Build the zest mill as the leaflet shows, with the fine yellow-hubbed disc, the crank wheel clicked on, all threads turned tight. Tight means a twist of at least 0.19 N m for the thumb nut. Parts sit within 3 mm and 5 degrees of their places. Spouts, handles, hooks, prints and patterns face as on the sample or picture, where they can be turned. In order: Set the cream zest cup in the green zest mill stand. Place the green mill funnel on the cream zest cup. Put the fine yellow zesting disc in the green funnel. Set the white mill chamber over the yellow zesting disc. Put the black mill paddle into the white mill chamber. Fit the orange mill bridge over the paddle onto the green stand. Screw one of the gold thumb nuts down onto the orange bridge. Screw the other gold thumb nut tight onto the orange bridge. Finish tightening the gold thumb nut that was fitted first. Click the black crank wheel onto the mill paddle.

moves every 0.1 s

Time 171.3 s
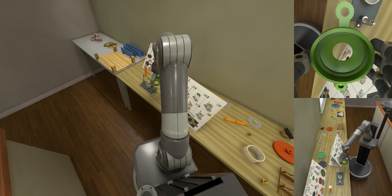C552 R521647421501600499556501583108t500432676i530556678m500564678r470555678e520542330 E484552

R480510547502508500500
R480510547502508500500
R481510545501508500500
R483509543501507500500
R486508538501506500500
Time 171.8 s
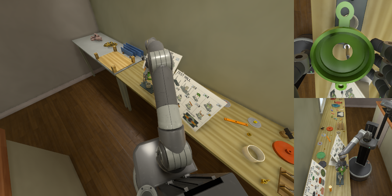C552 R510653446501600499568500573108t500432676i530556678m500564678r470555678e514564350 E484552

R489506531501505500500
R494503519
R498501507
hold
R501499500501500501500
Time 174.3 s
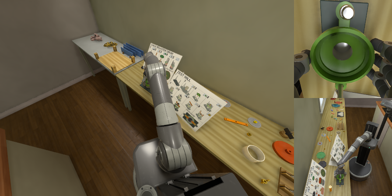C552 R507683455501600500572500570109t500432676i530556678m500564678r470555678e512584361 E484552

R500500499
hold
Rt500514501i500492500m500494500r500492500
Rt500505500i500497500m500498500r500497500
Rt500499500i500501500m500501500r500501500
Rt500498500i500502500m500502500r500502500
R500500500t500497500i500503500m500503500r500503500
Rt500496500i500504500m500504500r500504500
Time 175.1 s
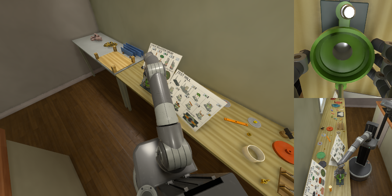C552 R507683455501600500572499570115t500429675i530559678m500567678r470558678e512584361 E484552

Rt500491500i500516500m500511500r500516500
Rt500493500r500516500
Rt500496500m500504500r500511500
Rm500499500
Rt500501500
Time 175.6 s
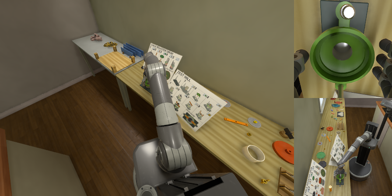C552 R507683455501600500572499570129t500423676i530574678m500575678r470574678e512584361 E484552

hold
hold
hold
R500485500
R500468500
R500455500
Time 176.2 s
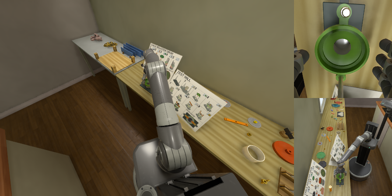C552 R507674455501600500572499570128t500424675i530574678m500575678r470574678e512581360 E484552

R500449499
R500447498
R501447494
R502449487
R503451479
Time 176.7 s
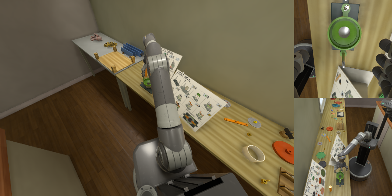C552 R507645451501600501572499570128t500424675i530574678m500575678r470574678e513568353 E484552

R504453473
R504454471499500500500
R504456469
R504458470
R504465474
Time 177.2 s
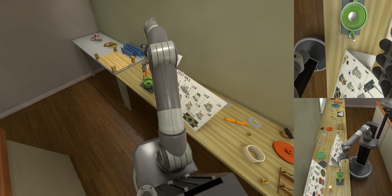C552 R509620435500600501572499570128t500424675i530574678m500575678r470574678e514548337 E484552

R503474481
R501487490
hold
hold
hold
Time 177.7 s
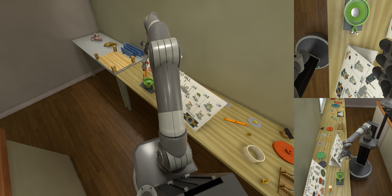C552 R510615431500600500572500570128t500424675i530574678m500575678r470574678e514544332 E484552

Rr500501500
Rt500497501i500508499m500502500r500509499
Rt500492502i500520496m500507501r500522495
Rt500491502i500537487m500512500r500538487
Rt500488500i500536485m500512500r500536483
Ri500525486m500508499r500524486
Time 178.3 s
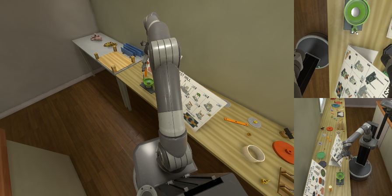C552 R510615431500600500572500570150t500413677i530610668m500587678r470611667e514544332 E484552

Rt500494499r500513491
Ri500508494m500501500r500507494
Ri500505496
Ri500503498r500502498 B500500499
Rr500505496 B497500491
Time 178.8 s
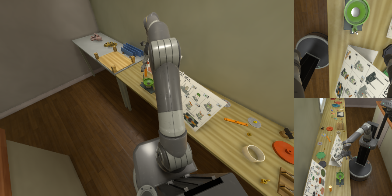C552 R510615431500600500572500570152t500407676i530622659m500591678r470620661e514544332 E484552

Ri500503497 B493500477
R502499499i500502498r500503497 B488500461
R504499500 B484501448
Ri500503497 B481501439
Ri500503497 B479501434
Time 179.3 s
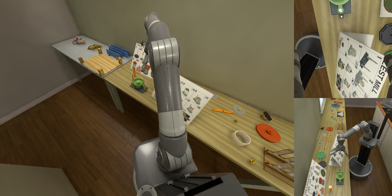C552 R510615431501600500572500570152t500407676i530623659m500591678r470625657e515544332 E484552

B479501434
R500499499 B480501436
B483501444
B486501455
R498501500 B490500470
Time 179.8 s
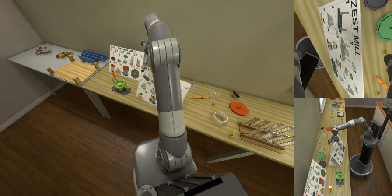C552 R510615431500600500572500570152t500407676i530622659m500591678r470625657e514544333 E484552

B495500486
R497500500 B501500493
B507500486
B514500473
B520500460
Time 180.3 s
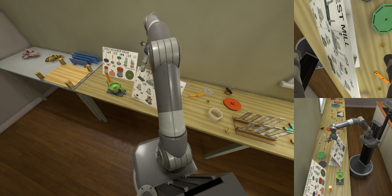C551 R510615431501600500572499570152t500407676i530622659m500591678r470625657e515544333 E484552

R502501502 B524499450
B528499440
R502500500 B532498434
B534498429
B535498427
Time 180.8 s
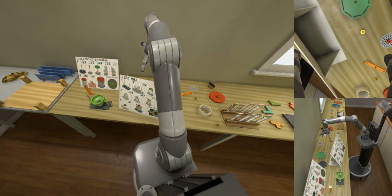C552 R510615431501600500572500570152t500407676i530622659m500591678r470625657e515544332 E484552

B535498427
R501499500 B534498429
B532498434
B528498441
B524499449
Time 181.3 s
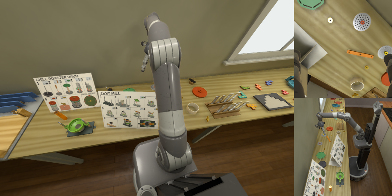C552 R510615431500600500572500570152t500407676i530622659m500591678r470625657e515544332 E484552

R499499498 B519499461
B514499472
B508499484
R498499499
hold
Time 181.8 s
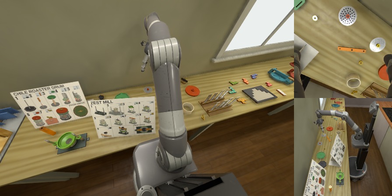C552 R510615431500600500572500570152t500407676i530622659m500591678r470625657e514544332 E484552

hold
hold
hold
hold
hold
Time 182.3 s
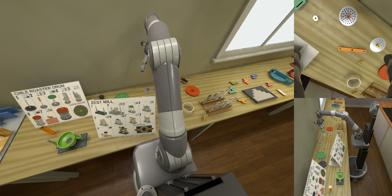C552 R510615431500600500572500570152t500407676i530622659m500591678r470625657e514544332 E484552

hold
hold
R510511499t500508500i500502498m500492500 B500500500
R521522497t500512500m500488500
R531531497t500511499m500489499
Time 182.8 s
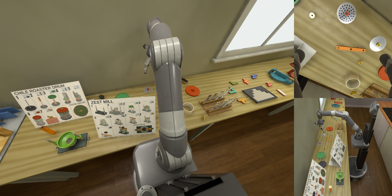C552 R516621430500600500572500570140t500416677i530622660m500580678r470625657e516544332 E484552

R536536497t500509499i500503497m500489500
R537538498t500507499m500488500
R537538500t500507500m500488500
R537538503t500507500m500488500
R537538506t500507500m500488500
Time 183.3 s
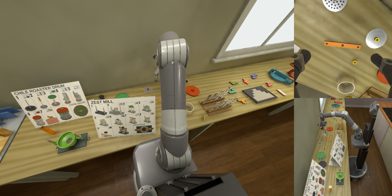C552 R537643430500600499572500570112t500427676i530621660m500563678r470625657e523546336 E484552

R536539508t500508500m500488500
R535538511t500508500m500488500
R534538515t500509500m500488500
R532538518501500500500t500509500m500488500
R530538521t500510500m500488500
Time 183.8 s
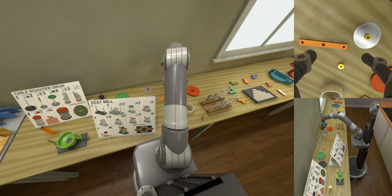C552 R556665438500600499572501570082t500439676i530621660m500544678r470625657e531558347 E484552

R529538523t500510500m500488500
R528538524t500510500m500488500
R526537524t500509500m500490500
R521531521t500511500m500495500
R515522516t500512500m500497500
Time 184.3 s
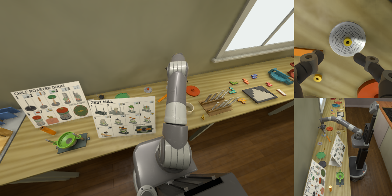C552 R570684449500600499572501570054t500453676i530621660m500530678r470625657e541581360 E484552

R507511509t500512499
Rt500513499
Rt500502499m500497499
Rt500505499i500502498m500490498r500496503
R500500500t500505500i500504496m500500501r500500501
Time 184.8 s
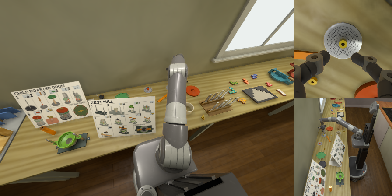C552 R571686451500600500572500570036t500464675i530620661m500524677r470623658e543585362 E484552

Rt500504501i500504496m500503501
Rt500504501
Rt500502500i500505496
hold
hold
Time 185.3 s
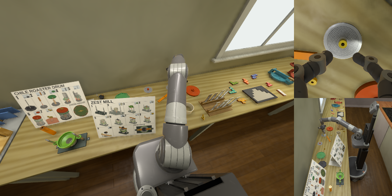C552 R571686451500600500572500570036t500469676i530624658m500529678r470624657e543585362 E484552

R499508501
R498517502
R498524503
R499525503
R499522501
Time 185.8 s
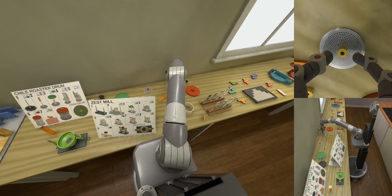C552 R570697452500600500572500570036t500469676i530625657m500529678r470624657e543591364 E484552

R500516500
R500508500
hold
hold
Rt500504500m500495500
hold
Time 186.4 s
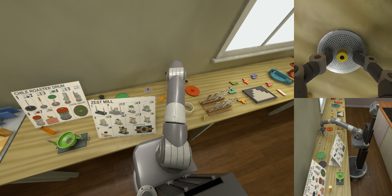C552 R570699452500600500572500570035t500469676i530625657m500528678r470624657e543593365 E484552

Rt500504500m500495500
R500502500t500504500m500495500
Rt500504500m500495500
Rt500504500m500495500
Rt500504500m500499500
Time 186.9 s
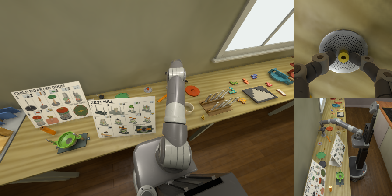C552 R570699452500600500572500570023t500475676i530625657m500521678r470624657e543593365 E484552

Rt500504500m500501500
Rt500504500m500501500
Rt500504500
Rt500504500
Rt500504500
Rt500504500
Rt500499500
Rt500504499i500498502m500490497r500498502
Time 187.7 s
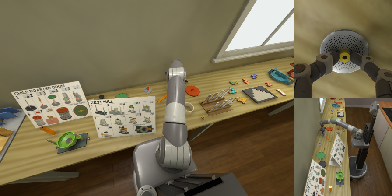C552 R570699452500600500572500570019t500481676i530625657m500523678r470624657e543593365 E484552

Rt500509496i500494505m500481493r500494505
Rt500513495i500493506m500477491r500493506
Ri500493506r500492506
Rt500513495i500492506r500492506
Ri500492506r500492506
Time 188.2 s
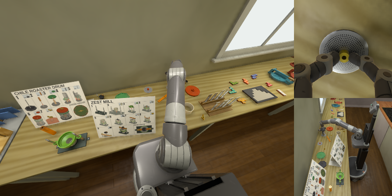C552 R571700452500600500572500570015t500482675i530616664m500520678r470615665e543593365 E484552

Ri500492506r500492505
Ri500492505r500492505
Ri500495503r500492505
R499494499r500492505
R497480498500499500500i500496502r500492504
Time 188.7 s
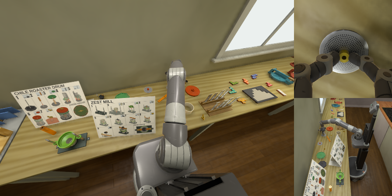C552 R570699452500600500572500570015t500482675i530606671m500520678r470603673e543593364 E484552

R490467494500497500500
R480462485500496500500i500495503
R471463479500495500500i500495502r500497501
R465467476500494500500
R462472474499494500500
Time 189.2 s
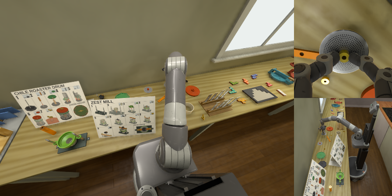C552 R558680444500600501566499575015t500482675i530598675m500520678r470595676e535570356 E484552

R461475473499495500500i500496502
R461476473499495500500
R461475472499495500500
R462475473499495500500
R461475473499495500500
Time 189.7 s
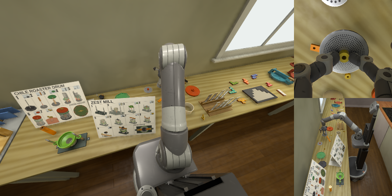C552 R536666429500600501558499581015t500482675i530595677m500520678r470595676e524551341 E484552

R461476473499494500500
R462476473499494500500
R462476473499495500500
R461475473499495500500
R461475474499495500500
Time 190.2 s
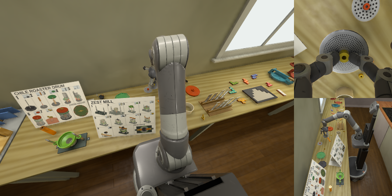C552 R514653414500600501549499587015t500482675i530595677m500520678r470595676e517538325 E484552

R462476474499495500500
R462476473499494500500
R461476473499494501500
R461476473499495500500
R462476473499495500500
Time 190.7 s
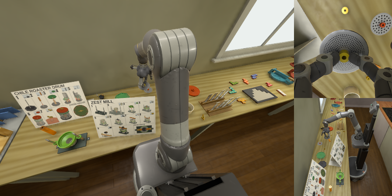C552 R493639399500600501540499592015t500482675i530595677m500520678r470595676e514531310 E484552

R462475474499495500500
R462475474499495500500
R462476474499494500500
R461476473499494500500
R461478473500495500500
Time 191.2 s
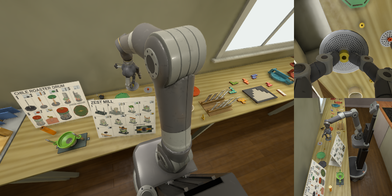C552 R471625385501600500530499595015t500482675i530595677m500520678r470595676e513527300 E484552

R461480472500495500500
R460482472499495500500
R459484472499495501500
R458488471499495501500
R458490470500494500500
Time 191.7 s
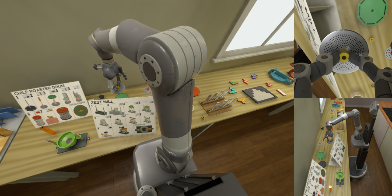C552 R448616369500600500520500598015t500482675i530595677m500520678r470595676e510526295 E484552

R457493470500494500500
R457496470500495500500
R458498470499495500500
R457499470499495501500
R457500470500495501500
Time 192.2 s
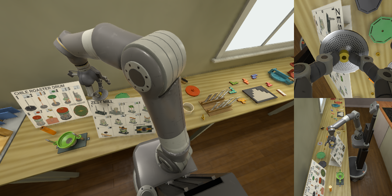C552 R423614353500600500510500599015t500482675i530595677m500520678r470595676e502528295 E484552

R458500470500494500500
R458500470500494500500
R457503470500495501500
R457506470500495501500
R458509471500495501500
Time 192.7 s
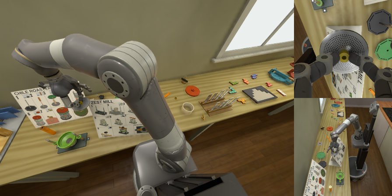C552 R399615336501600500499500600015t500482675i530595677m500520678r470595676e488534297 E484552

R459513471500495501500
R460517472500495500500
R462522473500495500500
R463526474500494501500
R465529476500494501500
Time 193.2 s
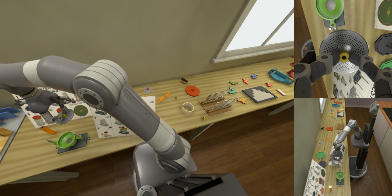C552 R376626321501600500489500599015t500482675i530595677m500520678r470595676e471545297 E484552

R467531477500495501500
R468534478500495501500
R470537479500495501500
R474540482500495501500
R480544486500495501500
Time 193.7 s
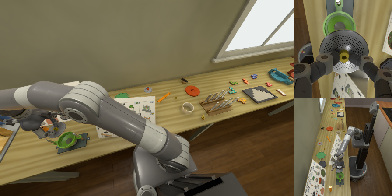C552 R359646309502600500479500598015t500482675i530595677m500520678r470595676e454560295 E484552

R487548492500496501500
R495551498
R500546501
R502537501
R502523501
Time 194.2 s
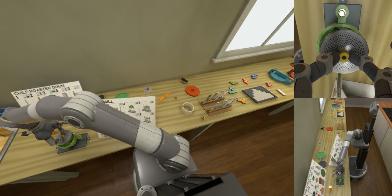C552 R355671306501600500476500597015t500482675i530595677m500520678r470595676e447571296 E484552

R501509501
hold
hold
hold
hold
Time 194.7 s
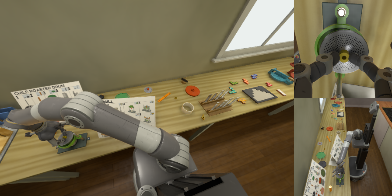C552 R355674307501600501476500597015t500482675i530595677m500520678r470595676e447571296 E484552

R501501497500500501500
R502503494
R501503495
R500503498
R500505500
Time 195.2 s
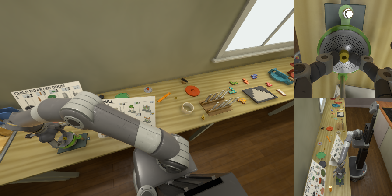C552 R355676305500600501476499597015t500482675i530595677m500520678r470595676e447571296 E484552

R501509501
R501510500
R501510500
R500508500
R500508500
hold
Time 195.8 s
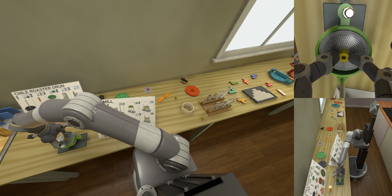C552 R355678305499600501476499597015t500481675i530595677m500519677r470595676e446572296 E484552

hold
R500501500
R500495500
R500490500
R501487500
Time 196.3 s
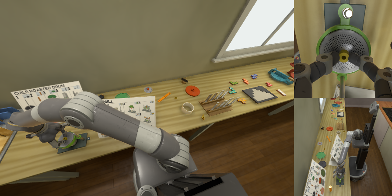C552 R356675305500600501476499597015t500481675i530595677m500520677r470595676e447571296 E484552

R501492500
R500497500
hold
hold
hold
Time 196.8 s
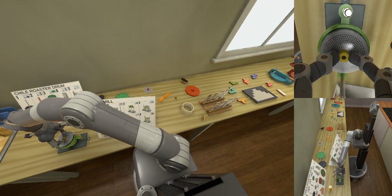C552 R355674305500600501476499597015t500481675i530595677m500520677r470595676e448570295 E484552

hold
R500501500499499498500
R499503501497499496500
R499507501
R500511501
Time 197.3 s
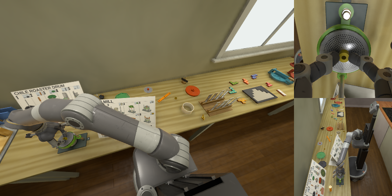C552 R355676305503600498475503597015t500481675i530595677m500520677r470595676e446574296 E484552

R501511499
R501511499
R500507500e499504504
hold
hold
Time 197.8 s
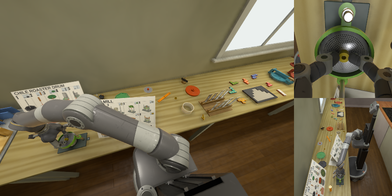C552 R355680305503600498475503597015t500481675i530595677m500520677r470595676e445576297 E484552

hold
Rt500510496m500485495
Rt500504499m500495499
Rt500499500m500501500
Rt500498500m500502500
Rt500497500m500503500
Rt500496500m500504500
Rt500491500i500515492m500508500r500514493
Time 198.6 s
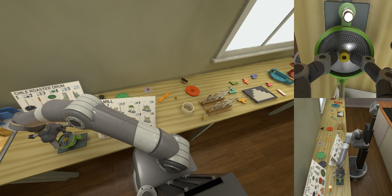C552 R355680305503600498475503597023t500477676i530595676m500523677r470595676e445576297 E484552

Ri500520488m500509501r500520489
Ri500521487m500508501r500520488
Ri500516489m500506501r500515489
Ri500510492m500505501r500511491
Rt500501500i500506495m500500501
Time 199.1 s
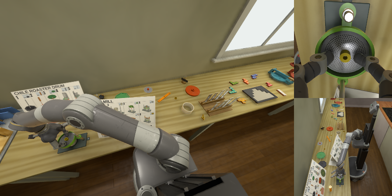C552 R355680305503600498475503597037t500470676i530621661m500530677r470622659e445576297 E484552

Rt500506499i500502498m500491499r500501499
Rt500511497i500498501m500483495r500493506
Rt500512496i500493505m500480493
R500497500t500495501i500505496m500505502r500504497
R500484500t500491502i500507494m500511504
